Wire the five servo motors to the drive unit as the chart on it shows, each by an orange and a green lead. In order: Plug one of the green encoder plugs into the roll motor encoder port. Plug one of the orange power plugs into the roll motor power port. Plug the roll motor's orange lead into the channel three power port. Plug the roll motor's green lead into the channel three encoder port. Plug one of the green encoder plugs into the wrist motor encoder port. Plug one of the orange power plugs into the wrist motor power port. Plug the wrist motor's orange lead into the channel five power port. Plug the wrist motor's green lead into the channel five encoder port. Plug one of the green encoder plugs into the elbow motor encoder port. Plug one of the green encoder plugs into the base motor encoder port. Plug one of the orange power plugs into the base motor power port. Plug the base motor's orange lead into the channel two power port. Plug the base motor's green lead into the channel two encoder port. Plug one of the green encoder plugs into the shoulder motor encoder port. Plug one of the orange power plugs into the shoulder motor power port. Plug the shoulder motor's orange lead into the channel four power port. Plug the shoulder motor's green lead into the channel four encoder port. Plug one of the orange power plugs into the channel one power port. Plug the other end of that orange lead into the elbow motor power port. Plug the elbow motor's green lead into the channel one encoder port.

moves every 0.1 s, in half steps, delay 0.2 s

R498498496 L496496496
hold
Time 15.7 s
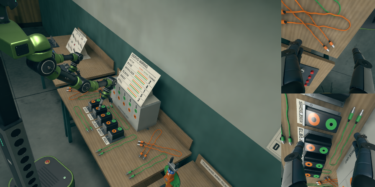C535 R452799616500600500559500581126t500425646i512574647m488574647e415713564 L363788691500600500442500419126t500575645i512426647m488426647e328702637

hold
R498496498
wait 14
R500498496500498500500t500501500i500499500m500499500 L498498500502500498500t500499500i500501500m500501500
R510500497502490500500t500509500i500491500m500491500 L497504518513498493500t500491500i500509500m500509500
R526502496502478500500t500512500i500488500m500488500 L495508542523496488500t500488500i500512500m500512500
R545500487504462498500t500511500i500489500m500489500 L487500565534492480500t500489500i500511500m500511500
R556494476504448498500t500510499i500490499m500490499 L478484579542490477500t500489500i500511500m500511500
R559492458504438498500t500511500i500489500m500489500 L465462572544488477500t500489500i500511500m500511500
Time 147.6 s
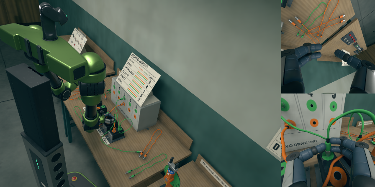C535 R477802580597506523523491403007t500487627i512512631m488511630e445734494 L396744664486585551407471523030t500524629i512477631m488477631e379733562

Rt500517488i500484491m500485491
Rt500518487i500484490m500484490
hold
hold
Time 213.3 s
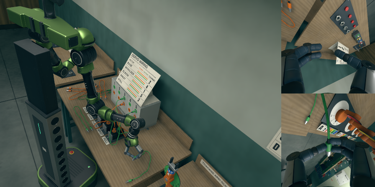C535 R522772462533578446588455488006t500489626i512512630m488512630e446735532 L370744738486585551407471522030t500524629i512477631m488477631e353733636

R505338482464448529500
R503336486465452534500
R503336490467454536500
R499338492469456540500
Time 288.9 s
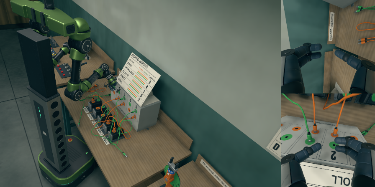C535 R473768629530595508432515572030t500476630i512523631m488523631e399734565 L394750719584544530461589478030t500524630i512477630m488477631e313736634

R574474363511570485500
R574482361511570483500
R568486361509566483500
R560488362509562481500
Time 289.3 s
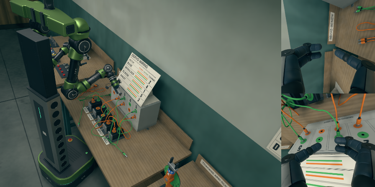C535 R485760606539592503464512593030t500476630i512523631m488523631e391734570 L394750718584544530461589478030t500524630i512477630m488477631e313736634

R549490375509554481500
R536494396507544482500
R523496428505530488500
R513498461
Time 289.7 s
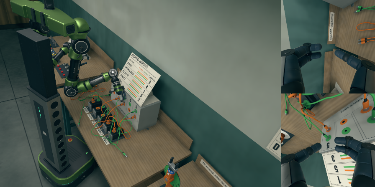C535 R496757583547588493501507600030t500476630i512523631m488523631e391735580 L394750718584544530461589478030t500524630i512477630m488477631e313736634

hold
hold
hold
hold
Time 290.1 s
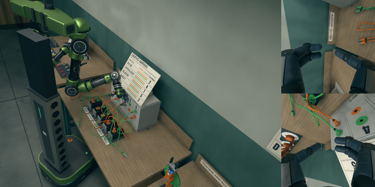C535 R499757574550586489514504599030t500476630i512523631m488523631e392736583 L394750718584544530461589478030t500524630i512477630m488477631e313736634

B497499500
B489496500
B478492500
B466488500
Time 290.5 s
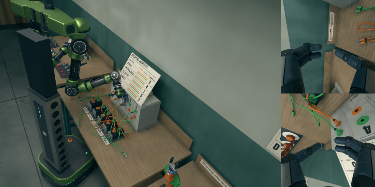C535 R499757573550586489515504599030t500476630i512523631m488523631e392736582 L394750718584544530461589477030t500524630i512477630m488477631e313736634

B456484499
B449481499
B444479500
B441479500
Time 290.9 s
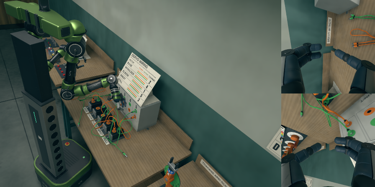C535 R494757557550586489515504599030t500476630i512523631m488523631e388736568 L389750701585544530461589478030t500524630i512477630m488477631e309736619

B441479499
B444480499
B449481500
B456484500
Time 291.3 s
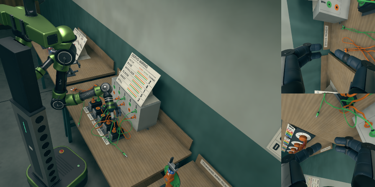C535 R486757529550586489515504599030t500476630i512523631m488523631e381736542 L382749674584544530461589478030t500524630i512477630m488477631e301736594

B465487500
B475491500
B487495500
hold
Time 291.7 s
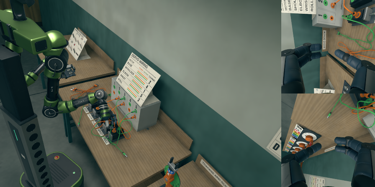C535 R481757510550586489515504599030t500476630i512523631m488523631e375736521 L376749654585544530461590478030t500524630i512477630m488477631e296736573

hold
hold
hold
hold
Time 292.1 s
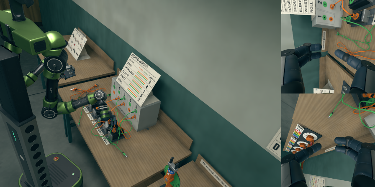C535 R481757509550586489515504599030t500476630i512523631m488523631e374736518 L376750654584544530461589478030t500524630i512477630m488477631e295736570

hold
R492506522510506497500t500502499i500499499m500499499
R490514555519512493500t500504498i500497499m500497499
R483522591531518490500t500502499i500499499m500499499
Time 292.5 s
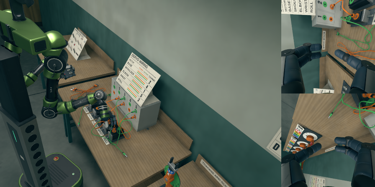C535 R480757509550586489515504599030t500476630i512523631m488523631e374736518 L376749654585544530461589478030t500524630i512477630m488477631e295736570

R476528615539522487500t500500501i500500501m500499500
R469532626545524485500i500501501m500500501
R464534630547526485500t500499501
R457534623549526488500
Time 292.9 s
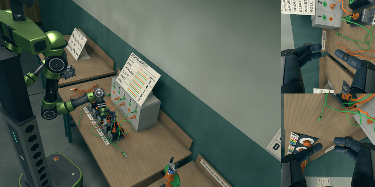C535 R478761525555583498525485596027t500478629i512522630m488522630e373735515 L376750654584544530461589478030t500524630i512477630m488477631e295736570

R446534614547528489500
R429532599547528493500
R412530584548530500500
R395532567545534509500
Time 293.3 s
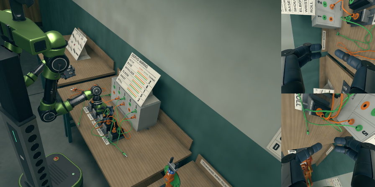C535 R470767546563577510538458582028t500477630i512522631m488522631e373734508 L376750654584544530461589478030t500524630i512477630m488477631e295736570

R382536552543536517500
R373546541536540527500
R369556537532542532500
R369564537523544540500
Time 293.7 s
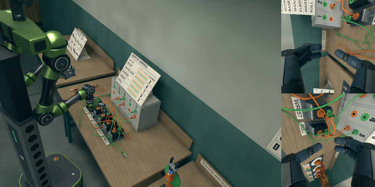C535 R452772558562576517555442560028t500477630i512522631m488522631e370732497 L376750654584544530461589478030t500524630i512477630m488477631e295736570

R369570537515544545500
R371572543504546550500
R372574549496546552500
R374574555488546555500
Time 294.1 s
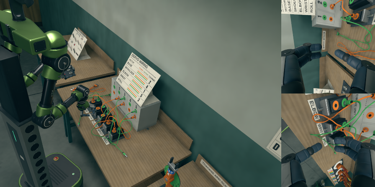C535 R430784564548587512580451534028t500477630i512522631m488522631e374730488 L376750654584544530461589478030t500524630i512477630m488477631e295736570

R382576556482544557500
R402582551480538551500
R425590541483530543500
R454598527490520527500
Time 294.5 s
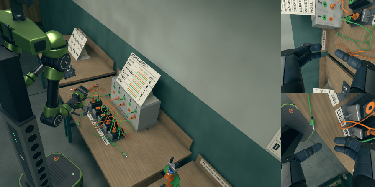C535 R408797573521598495597480513028t500477630i512522631m488522631e384733495 L376750654584544530461589478030t500524630i512477630m488477631e295736570

R479602513
R492594503500504506500
R498580500
R500550498
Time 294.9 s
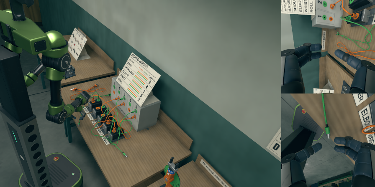C535 R400814577505599487600495502028t500477630i512522631m488522631e388736505 L376750654584544530461589478030t500524630i512477630m488477631e295736570

R500524498
hold
hold
hold
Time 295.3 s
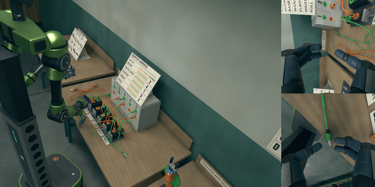C535 R400823577504599487600496502028t500477630i512522631m488522631e389737508 L376750654584544530461589478030t500524630i512477630m488477631e295736570

R502506506500494500500
R505514512500488500500
R505522512502488500500
R503526508502492500500
R502530502
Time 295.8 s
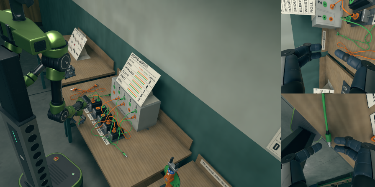C535 R400824578505599487600496505028t500477630i512522631m488522631e390737510 L376750654584544530461589478030t500524630i512477630m488477631e295736570

R502530502
R500522500
hold
hold
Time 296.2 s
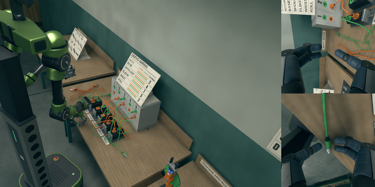C535 R401829579505599488600496509028t500477630i512522631m488522631e391737513 L376750654584544530461589478030t500524630i512477630m488477631e295736570

hold
Ri500496501m500496500
Rm500495500
Ri500495501m500495500
Ri500495501m500495500
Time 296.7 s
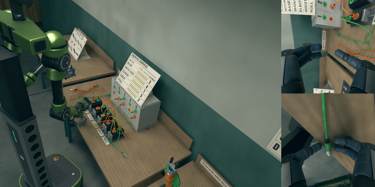C535 R401830579505599488600496509027t500477630i512521630m488520631e391737514 L376750654584544530461589478030t500524630i512477630m488477631e295736570

Ri500495501m500495500
Ri500495501m500495500
Ri500495501m500495500
Ri500495501m500495500
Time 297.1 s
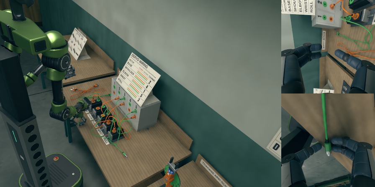C535 R401830580505599488600496509021t500477630i512515630m488514631e391737514 L376750654584544530461589478030t500524630i512477630m488477631e295736570

Ri500495501m500495500
Ri500495501m500495500
Ri500495501m500495500
Ri500495501m500496500
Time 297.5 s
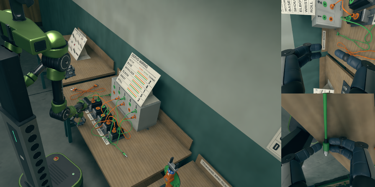C535 R401830580505599488600496509015t500477630i512510630m488509631e391737514 L376750654584544530461589478030t500524630i512477630m488477631e295736570

Rt500505498i500498499m500497498
Rt500514492i500494495m500493494
Rt500521486i500489492m500488490
Rt500522485i500488492m500487491
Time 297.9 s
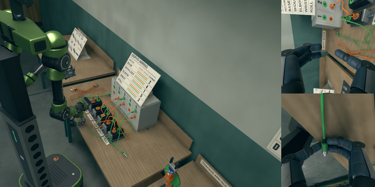C535 R401830580505599488600496509011t500477630i512506630m488505631e391737514 L376750654584544530461589478030t500524630i512477630m488477631e295736570

hold
Rt500520488i500488493
hold
hold
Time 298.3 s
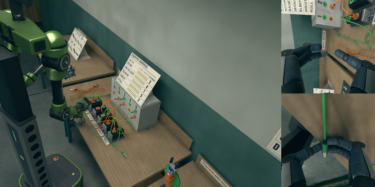C535 R400831579505599488600496509008t500479627i512505628m488504629e391737514 L376750654585544530461589478030t500524630i512477630m488477631e295736570

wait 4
R504470500
R504442500
R502412500500500500500
R500398500500498500500t500517490i500488493m500488493
R506390504506492496500t500519488i500487491m500487491
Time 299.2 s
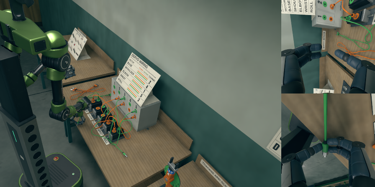C535 R401826579505599488600496509007t500480627i512505629m488505629e390737512 L376750654584544530461589478030t500524630i512477630m488477631e295736570

R513392511515484493500
R528402522525470488500
R540414535535458483500t500518489
R549424546542450479500
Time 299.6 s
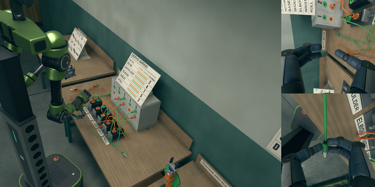C535 R402809581507599492599494513007t500481627i512505629m488505629e389736507 L376750654585544530461589478030t500524630i512477630m488477631e295736570

R552430556544446477500
R555434564544444477500t500515492i500489493m500489494
R559438572542442477500t500513494i500491494m500491495
R562440579540440477500
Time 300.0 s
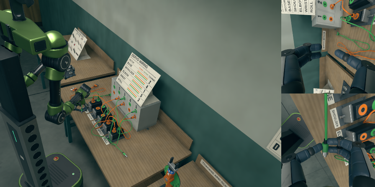C535 R410795589516597518591478536007t500480627i512505629m488505629e387736504 L376750654585544530461589478030t500524630i512477630m488477631e295736570

R564440585536440475500
R566442587532438474500
R568442587528436472500
R572448585524434474500
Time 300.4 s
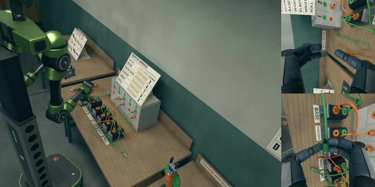C535 R421784603517587547570456556008t500480628i512506629m488505630e388737509 L376750654584544530461589478030t500524630i512477630m488477631e295736570

R574452582520432473500
R579456576516432473500
R579456570512432473500
R578454564506430472500i500490493
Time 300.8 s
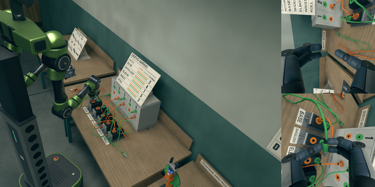C535 R433775619507576565536438569008t500480628i512506629m488505630e393738521 L376750654584544530461589478030t500524630i512477630m488477631e295736570

R574452558502430472500t500515492i500489492m500489493
R577460548500430474500t500517490i500487491m500487492
R581472538500430476500t500519488i500486490m500486491
R589494523500430478500
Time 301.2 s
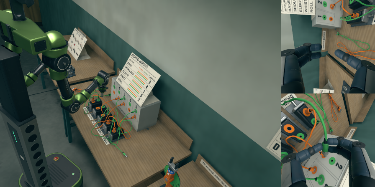C535 R446767631491572568495431572008t500480628i512505629m488505630e404736536 L376750654584544530461589478030t500524630i512477630m488477631e295736570

R591516511499436480500t500518489
R574546503499454486500
R552568504501474492500
R530578506500488496500
